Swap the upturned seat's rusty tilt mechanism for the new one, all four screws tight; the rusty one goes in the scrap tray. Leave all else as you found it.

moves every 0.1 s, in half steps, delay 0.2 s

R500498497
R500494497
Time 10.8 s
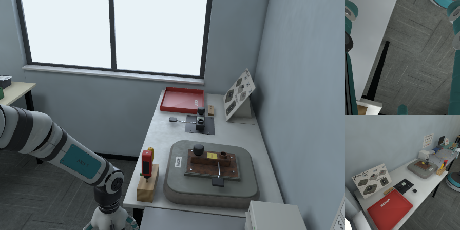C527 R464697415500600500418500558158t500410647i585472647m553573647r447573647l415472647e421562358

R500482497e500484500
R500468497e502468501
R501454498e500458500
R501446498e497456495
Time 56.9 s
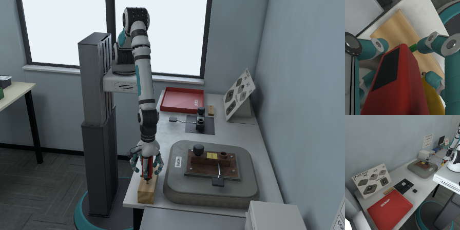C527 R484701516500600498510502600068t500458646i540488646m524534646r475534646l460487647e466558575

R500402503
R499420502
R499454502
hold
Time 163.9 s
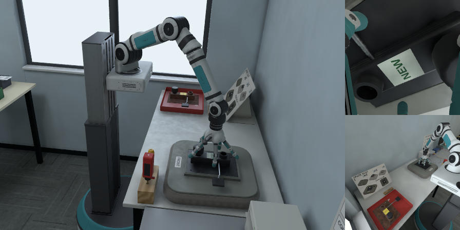C527 R559706555499600500497500600140t500424647i609465633m547564647r454564647l387463629e507568598

R500446513500506500500t500504500m494491500r506491500
R501454530500510500500t500505500m494491500r507491500
R507468563500518500500t500507500m494491500r507491500
R510480593500526500500t500508500m493491500r507491500
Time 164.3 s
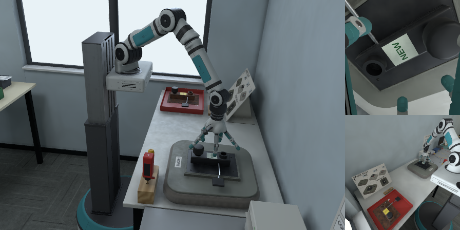C527 R559694557499600500500500600119t500430647i608465633m539554647r461554647l387463629e503560601

R512492610500532500500t500508500m493491500r507491500
R514500614500536500500t500508500m493491500r507491500
R514506614500540500500t500508500m493491499r507490499
R513510611501544498500t500508500m493491495r507490495
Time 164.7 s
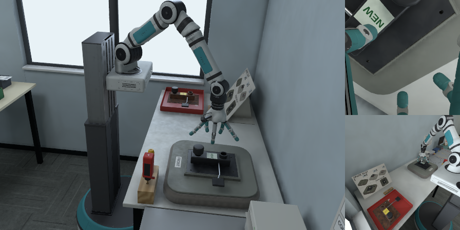C527 R562691577499600500520501598095t500440647i608465633m531543647r469543647l387463629e503553611

R510514611501548498500t500509500m493490491r507490491
R510514611502550501500t500510500m494491489r506491488
R513516611500550500500t500510496m494492490r506492490
R513518611501552498500t500511492m494492494r506492494
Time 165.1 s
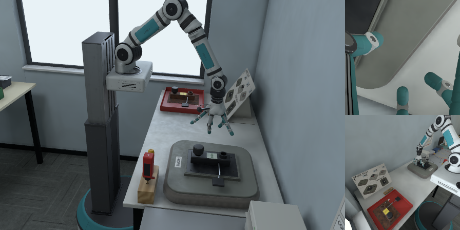C527 R565693601500600499552501586067t500450647i608465633m522531640r478530640l387463629e506550622

R513518611501556498500t500511489m494491497r506491498
R512520610501558498500t500511489m494492499r506491499
R512522610501558498500t500510493m497496500r503496500
R512522610503558500500t500509497m497496500r503496500
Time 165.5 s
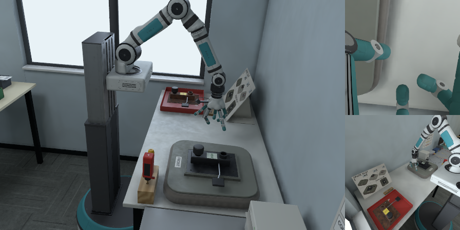C527 R568697625499600499581501559042t500465638i608465633m515521633r485520633l387463629e510551634

R513520608503558500500t500507499m497496500r502497500
R512522607500558500500t500505500
R513522608500556500500t500505500
R512524610501556498500t500505500
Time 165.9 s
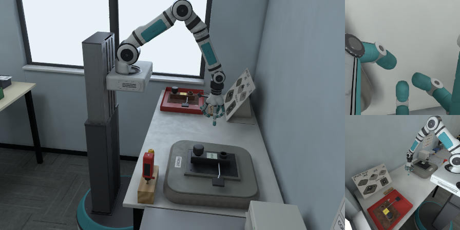C527 R571703649499600499598501520026t500475633i608465633m512516633r489515633l387464629e515554646

R513524608501556498500t500503500
R512526607501556498500t500503498i503499497m498497498r503497498l501500501
R512526607501554498500t500501500i504498496m500500499r501500500l500499500
R512526607501550498500t500502500i502499498m500501500l500499500
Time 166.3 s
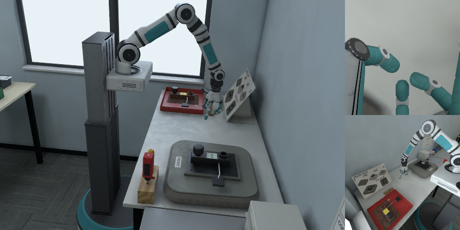C527 R574708673499600499598501478021t500480633i608465633m510514633r489514632l387464629e518560660

R512526607501548498500t500501501m501501501r499501501l500500499
R512526607503546500500i503499498
R513528605503544500500l499500499
R513530605501540498500i504499496
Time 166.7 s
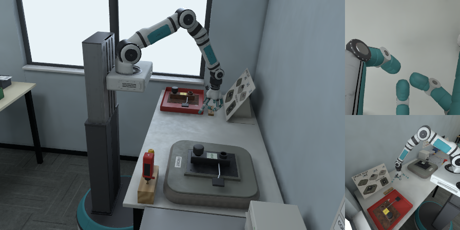C527 R577714696499600499583500444019t500482632i608465633m510514632r490514632l388463630e520568673

R513530605501536498500i503499497
R510530600501532498500
R508528580501524498500
R506524555501514498500
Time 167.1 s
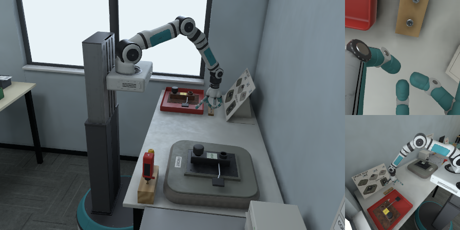C527 R580721719499600499563500423019t500482633i612463630m511514633r490514632l387463628e521580685

R504512527501506498500
R499502507
hold
hold
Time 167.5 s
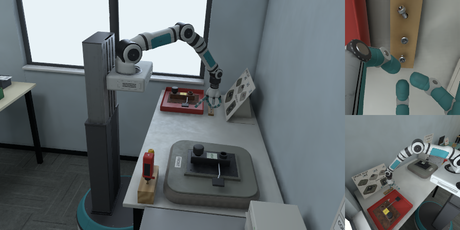C527 R581726730500600499556499417019t500482633i612463629m511514633r490514632l387463628e520590692

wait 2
R498498496
hold
R498498496
hold
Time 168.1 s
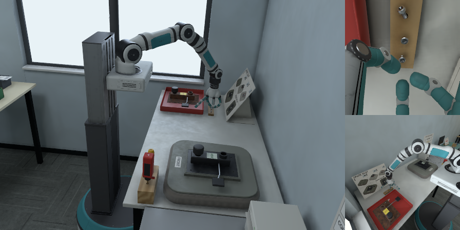C527 R581726730500600499556500417019t500482633i612463629m511514633r490514632l387463628e520590692

hold
hold
R496518499502502501500
R496538499503502500500
R497542500
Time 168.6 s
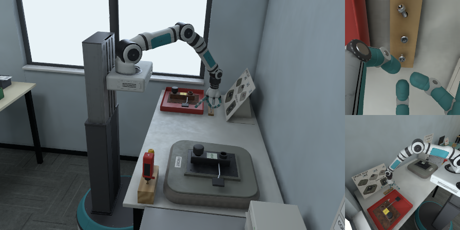C527 R581726729500600499556500417019t500482633i612463629m511514633r490514632l387463628e521590692

R498530499
R498520499
R497514497
hold
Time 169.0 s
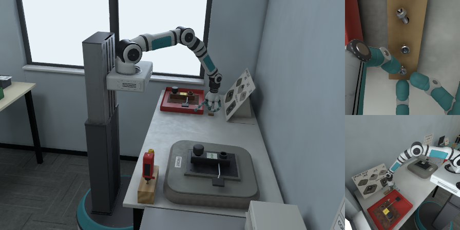C527 R581734730500600500555501417019t500482633i612463629m511514633r490514633l387463628e522596692

hold
Rt500502500m499499500r501499500
Rt500505500m497496500r503496500
hold
Rt500505500m497496500r503496500
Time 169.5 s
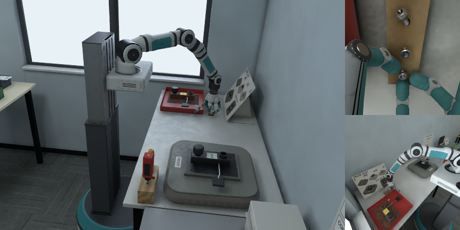C527 R581736729500600501555501417017t500483632i612463629m510514632r490514632l387463628e522598692

Rt500505500m497496500r503496500
Rt500501500m499498500r503496500
Rt500501499i499500501m499499499r500499499l501501502
Ri497501503l504502504
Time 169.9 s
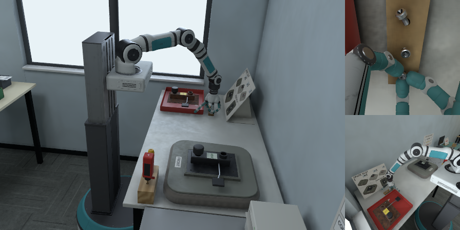C527 R581736729500600501555501417008t500489633i612463629m507510633r493509633l387463628e522598692

Ri495502504
Ri496502504
Ri496501503
hold
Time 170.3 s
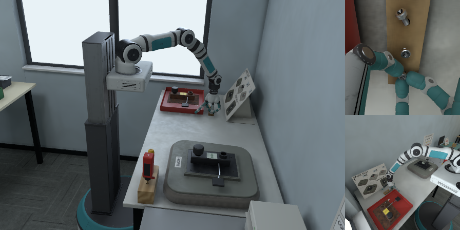C527 R581736730500600501555501417008t500488633i609465633m507510632r493509632l392465634e522598692

hold
R498498499
R498494499
R498492499
R498490499
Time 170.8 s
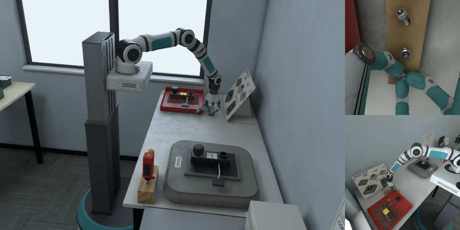C527 R581736730500600501555501417008t500488633i606465635m507510632r493509632l393466635e522598692

R497490497
R498488499
R498484499
R498478496
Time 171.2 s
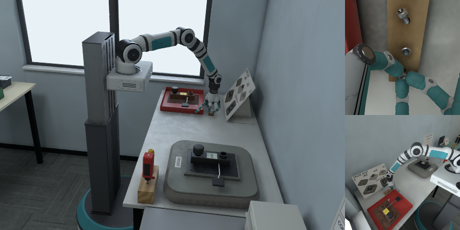C527 R581734729500600501555501417008t500488633i606465635m507510632r492509632l393466635e522597692

R498462490500504500500
R498446477500508500500i500501501r502500499l498499498
R500436450500514500500
R501438422500518503500
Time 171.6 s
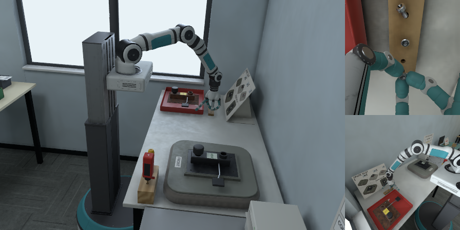C527 R581728728500600501553501416008t500488633i606465635m507510632r492509632l393466635e521592692

R501444403500522503500i502499498
R500454398499524502500
R500462395500526500500
R498466394499528502500
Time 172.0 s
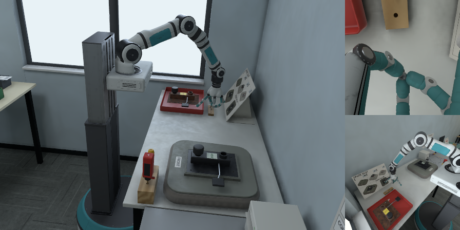C527 R581716712499600501541501409008t500488633i607466635m507510632r493510632l394466635e521578683

R498470391499530502500
R498474391500530503500
R500476389500532503500
R501478391499534502500r500499500
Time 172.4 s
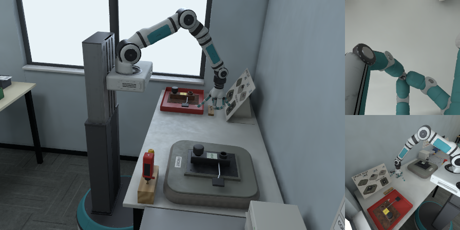C527 R582710689499600501521502402008t500488633i606466635m507510632r493510632l394466635e521568670

R500480389499534502500
R500482389499536502500
R501482388499538502500
R500484389499536502500r501499499
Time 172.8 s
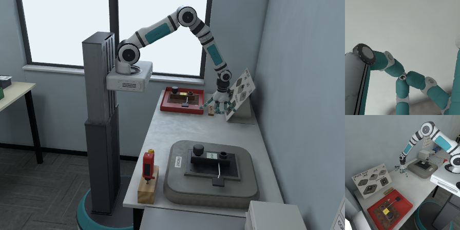C527 R582706665498600502496502400008t500488633i606466635m507510632r493510633l394466635e521563657

R500486389499536502500
R500488389499538502500
R501488388499538502500
R501490388499538502500
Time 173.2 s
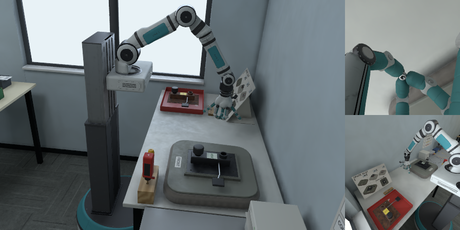C527 R582703642497600503468502405008t500488633i606466635m507510632r493510633l394466635e520561644

R500492389497538503500
R500492389497536503500
R500494389499536502500
R500494389499536502500
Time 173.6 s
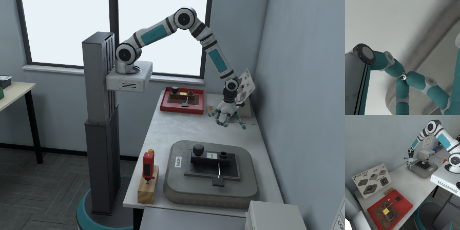C527 R583701618496600503443500418008t500488633i606466635m507510632r493510633l394466635e519562632

R500496389499536502500
R500498389499534502500
R500500389499532502500
R500500389497532503500
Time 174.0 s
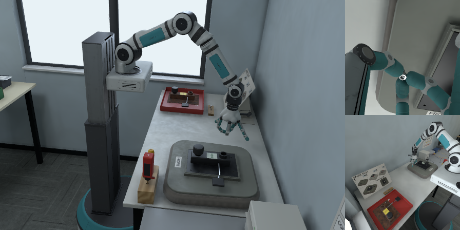C527 R583700594496600504423499436008t500488633i606466635m507510632r493510633l394466635e518565620

R500502389496530502500
R500504389497528500500
R498508391499526502500
R500514392499524502500
